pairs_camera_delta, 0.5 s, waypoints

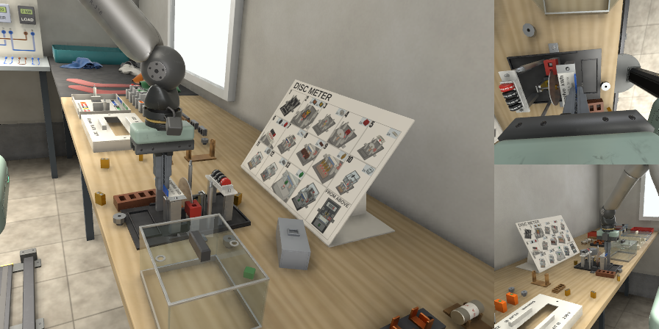R -169 36 708, -10 92 38, -87 11 -49, 2. Base. Camera 414, 10 -92 -38

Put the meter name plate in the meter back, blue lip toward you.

position x=+0 y=+4 z=+2 rotation rx=+0.1 ry=+0.0 rz=+0.0 grip=+10 | base forward=+0 left=+0 turn_left=+0.0
